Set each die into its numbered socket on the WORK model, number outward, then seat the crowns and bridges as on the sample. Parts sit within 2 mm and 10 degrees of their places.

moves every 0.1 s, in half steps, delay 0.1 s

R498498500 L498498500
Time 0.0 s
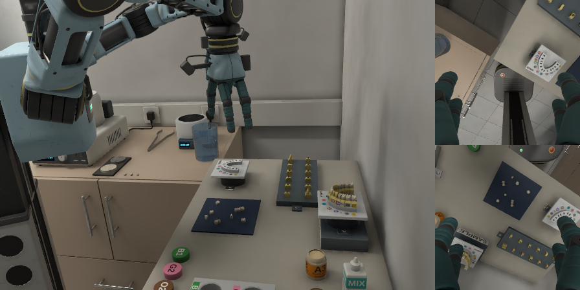C521 R500563447500600500469500595111t519434631i519566631m481566631r481434631e456491386 L497558527500600500531500405112t519566631i519434631m481434631r481566631e436516572

R498494500 L498494500
R498484500e502486502 L496484500e502486498
R496468500e502468502 L496468500e502470500
R496450500e502452502 L496452500e502454500
R496436500e500442502 L496436500e502442498
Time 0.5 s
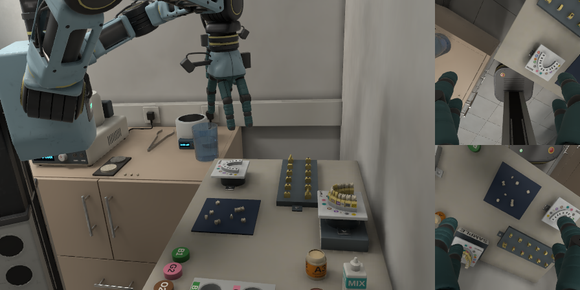C521 R500560447500600500469500595111t519434631i519566631m481566631r481434631e456489386 L497556527500600500531500405112t519566631i519434631m481434631r481566631e436514572

R496430500e500440504 L496430500e502438496
R498432502e500440504 L498432500e502440496
R498438500e502442504 L498438500e502442498
R498442500e504442504 L498442502e502444498
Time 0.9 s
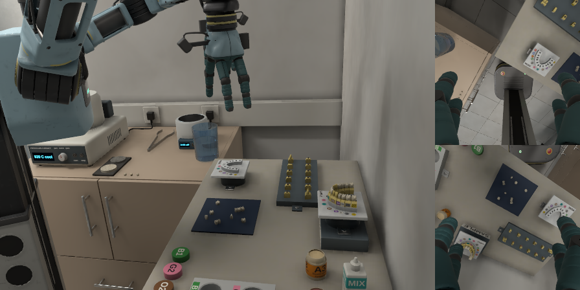C521 R500549447500600500469500595111t519434631i519566631m481566631r481434631e455478386 L497545527500600500531500405112t519566631i519434631m481434631r481566631e436503572

R498442500e504442502 L498442502e502442500
R496442500e504440502 L496442502e502442500
R496438500e502440502 L496438500e502440498
R496440500e502440504 L496440500e502442498
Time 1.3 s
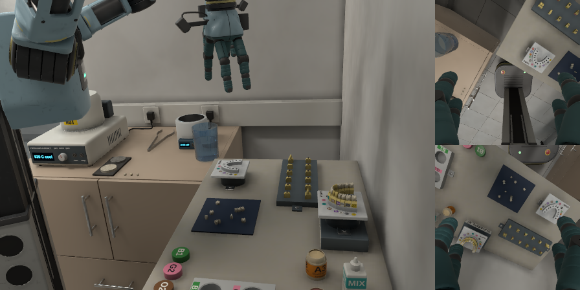C521 R500540447500600500469500595111t519434631i519566631m481566631r481434631e456469386 L497536527500600500531500405112t519566631i519434631m481434631r481566631e436493572

R498446500e504442504 L496446500e502444500
R498458500e506448504 L498458500e502452502
hold
hold
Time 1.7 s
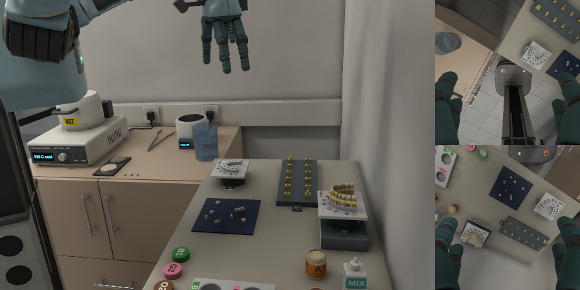C521 R500533447500600500469500595111t519434631i519566631m481566631r481434631e456462386 L497529527500600500531500405112t519566631i519434631m481434631r481566631e436487572

hold
hold
hold
R496496494 L494498502500496500500
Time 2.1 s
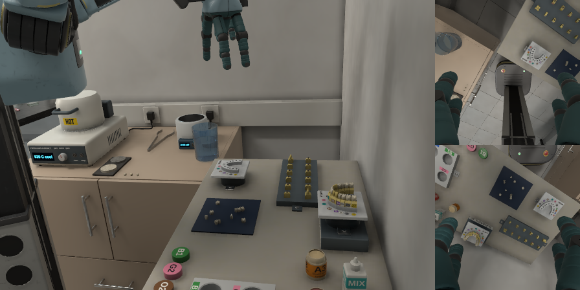C521 R500531447500600500469500595111t519434631i519566631m481566631r481434631e456460386 L497527527500600500531500405112t519566631i519434631m481434631r481566631e436485572

R493496486e501514484 L490498507500490498500
R492498462e492524462 L483498513498478498500
R489498439e481534445 L477500521498466496500
R487498417e468544430 L469502528498456496500
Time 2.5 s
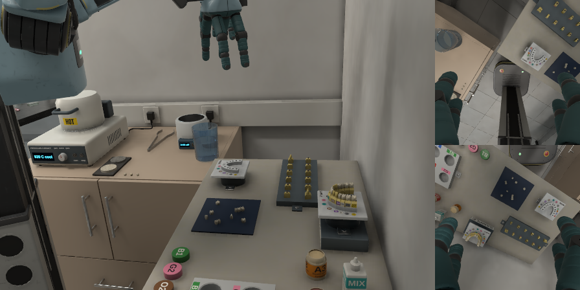C521 R499531444500600500469500595111t519434631i519566631m481566631r481434631e455461383 L496527529501600499538499407112t519566631i519434631m481434631r481566631e435485573

R485498403 L464504532498452496500
R482500395 L460506534498450496500
R482500395 L460510534498450496500
R482500399 L460516534498450496500
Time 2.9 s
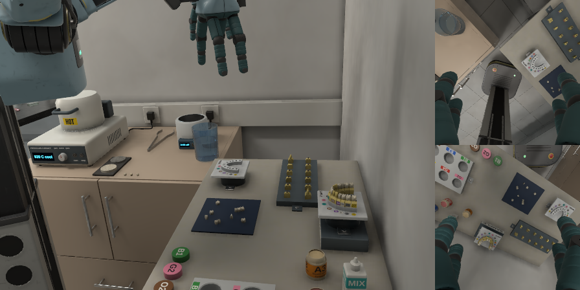C521 R497531426500600501469499595111t519434631i519566631m481566631r481434631e447473367 L490528534504600499563497422112t519566631i519434631m481434631r481566631e428485581

R483500409 L460520534498450494500
R486500431 L458522534500448494500
R489500455 L458524534500448496500
R493500476e495522490 L458528534500450496500
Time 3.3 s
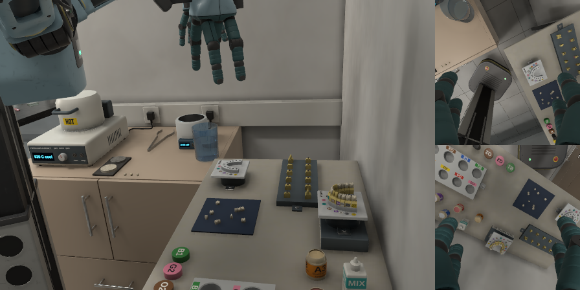C521 R496531414500600501469499595111t519434631i519566631m481566631r481434631e442485359 L484532539507600500582494443112t519566631i519434631m481434631r481566631e421487587

L458532534500450496500
L458536532500450496500
L456536531500450496500
L456540529502448496500
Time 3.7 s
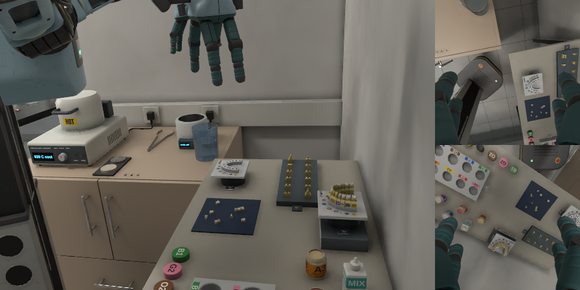C521 R495531413500600500469500595111t519434631i519566631m481566631r481434631e442486359 L478537544510600502594491467112t519566631i519434631m481434631r481566631e414489592

L456542529502448496500e457510522
L458544528502448496500
L458544528502450496500
L458546528504450496500
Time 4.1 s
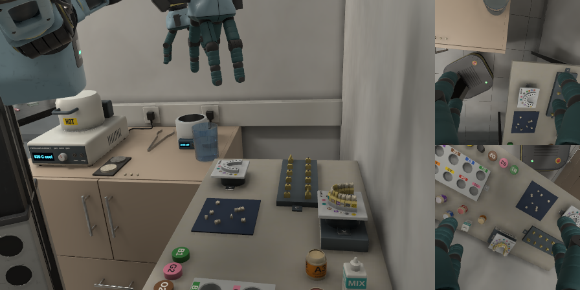C521 R495531413500600500469500595111t519434631i519566631m481566631r481434631e442486359 L473543548511599505599489491112t519566631i519434631m481434631r481566631e409490595

L457546526504450496500
L457548524504450496500
L457546524504450496500
L457546524504450498500
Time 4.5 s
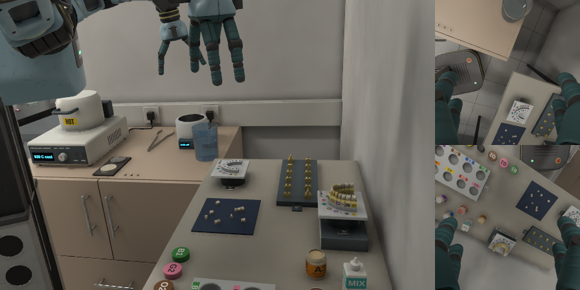C521 R495531413500600500469500595111t519434631i519566631m481566631r481434631e442486359 L466552553512599511597486522112t519566631i519434631m481434631r481566631e402494598

L457544524504448498500
L459544522504448498500
L459542522506448498500
L459540522506450498500
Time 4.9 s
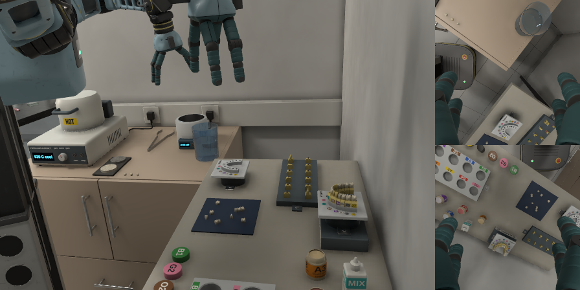C521 R495531413500600500469500595111t519434631i519566631m481566631r481434631e442486359 L460558556510598515588484545112t519566631i519434631m481434631r481566631e399497599

L459536522506450498500
L461532520504450498500
L461530520504448500500e486510503
L461528520506448500500e484506505
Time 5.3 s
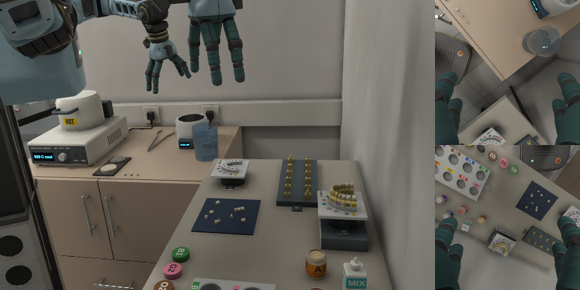C521 R495531413500600500469500595111t519434631i519566631m481566631r481434631e442486359 L454564560506598520573482566112t519566631i519434631m481434631r481566631e395500600

L463524520506448500500e484504505
L463520520506450500500
L463516518506450500500
L463512518506448500500
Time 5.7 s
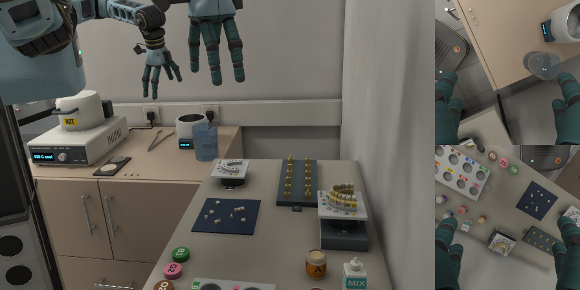C521 R495531413500600500469500595111t519434631i519566631m481566631r481434631e442486359 L448568564499597524548479585112t519566631i519434631m481434631r481566631e392501601

L465510518506448502500
L467508518504450502500
L471506516504452502500
L479502511504462502500
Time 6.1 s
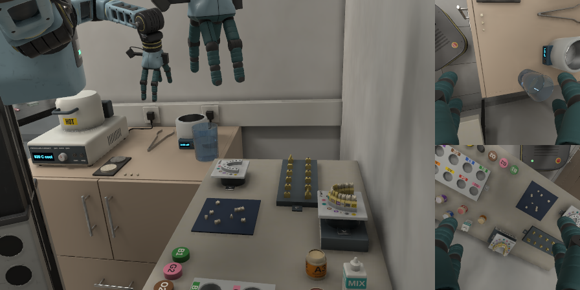C521 R495531413500600500469500595111t519434631i519566631m481566631r481434631e442486359 L442570566492596525523477595112t519566631i519434631m481434631r481566631e390503601

L486500509504472502500
L492500504
hold
hold
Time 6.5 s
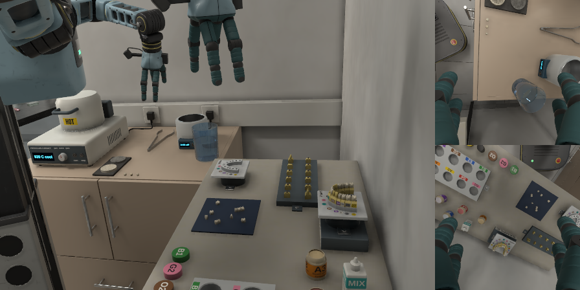C521 R495531413500600500469500595111t519434631i519566631m481566631r481434631e442486359 L441570567488596526512476596112t519566631i519434631m481434631r481566631e389503601

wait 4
R496498498 L496498498
R494498498
hold
R496498498
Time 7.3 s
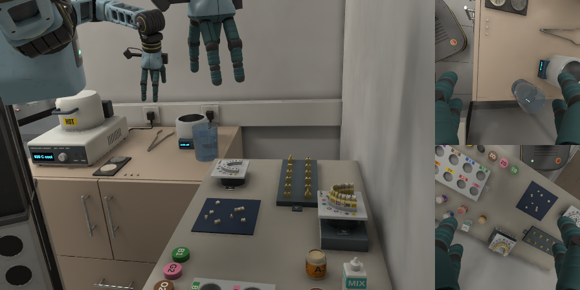C521 R495531413500600500469500595111t519434631i519566631m481566631r481434631e441486359 L441570567488596526512476596112t519566631i519434631m481434631r481566631e389503601

hold
hold
B501499497
B503494487
L498500500 B506488473
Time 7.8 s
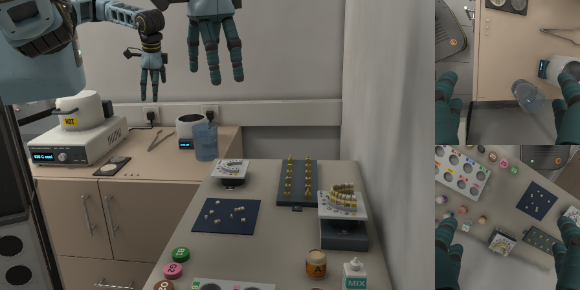C521 R495531412500600500470500595111t519434631i519566631m481566631r481434631e441486357 L441570567488596526512476596112t519566631i519434631m481434631r481566631e392503601

B508482459
B510477447
B512473437
B513470430
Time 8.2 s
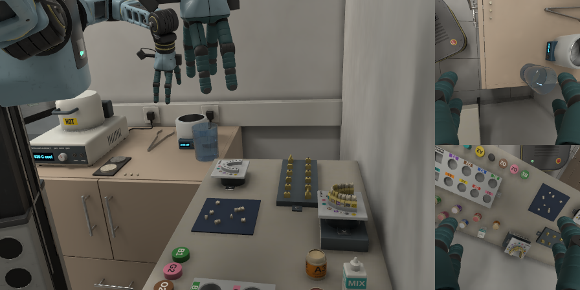C521 R493531395500600500480500598111t519434631i519566631m481566631r481434631e433486347 L457570555491596527523476594112t519566631i519434631m481434631r481566631e410503594

B514468427
B514468426
B514469429
B512471434
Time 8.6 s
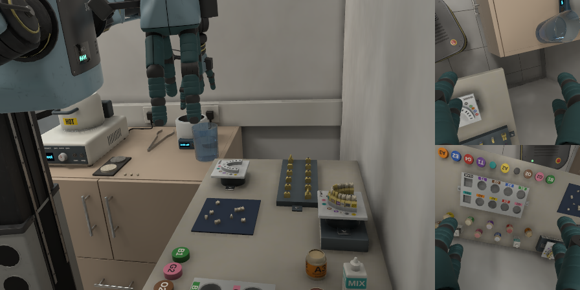C521 R481531358500600500505500600111t519434631i519566631m481566631r481434631e409486325 L485570522498596528545476586112t519566631i519434631m481434631r481566631e453503569

B511475442
B509480452
B507485465
B504491479
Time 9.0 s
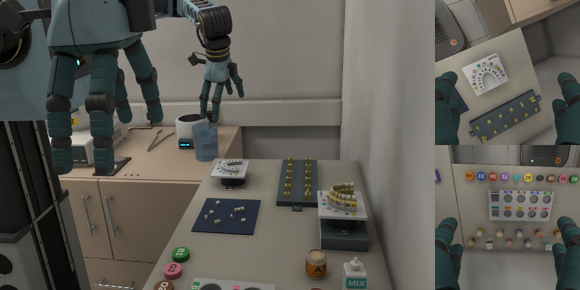C521 R470531336500600501520499598111t519434631i519566631m481566631r481434631e396486316 L498570498502596529557475578112t519566631i519434631m481434631r481566631e470503554

hold
hold
hold
hold
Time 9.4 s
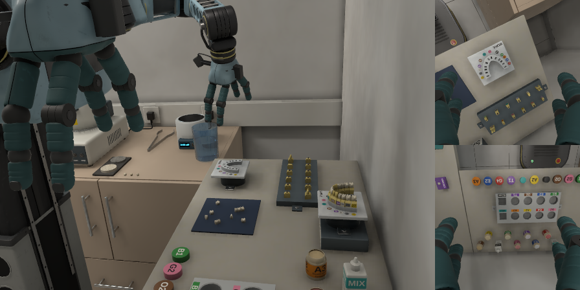C521 R466531332500600500523500597111t519434631i519566631m481566631r481434631e392486314 L501570493503596528560476576112t519566631i519434631m481434631r481566631e474503549

hold
hold
hold
hold
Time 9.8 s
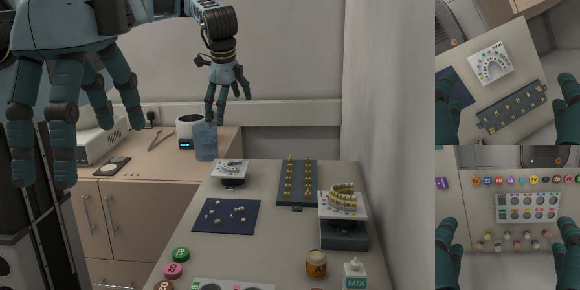C521 R466531332500600500523500597111t519434631i519566631m481566631r481434631e393486314 L501570493503596528560476576112t519566631i519434631m481434631r481566631e475503549

hold
hold
hold
hold
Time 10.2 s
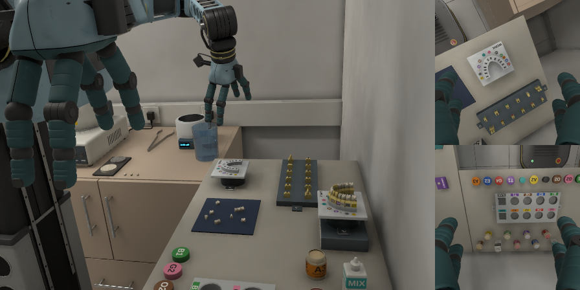C521 R466531333500600500523500597111t519434631i519566631m481566631r481434631e393486314 L501570493503596528560476576112t519566631i519434631m481434631r481566631e475503549

hold
hold
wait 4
L500500500500502500500t500492500i500508500m500508500r500492500
L504500502500504502500t500488500i500512500m500512500r500488500
